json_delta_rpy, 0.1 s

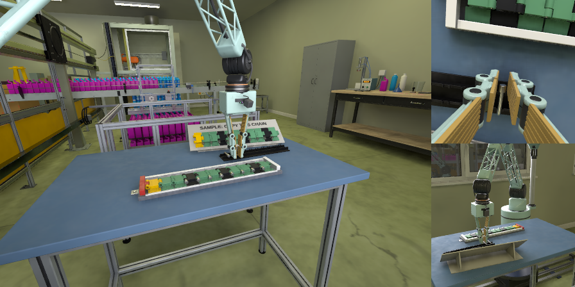R 556 -619 36, 0 0 -100, -1 100 0, 16. Camera -152 -304 324, 91 -29 -31, -31 -95 -3

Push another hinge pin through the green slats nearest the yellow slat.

{"arm": {"grip": 0.00}}
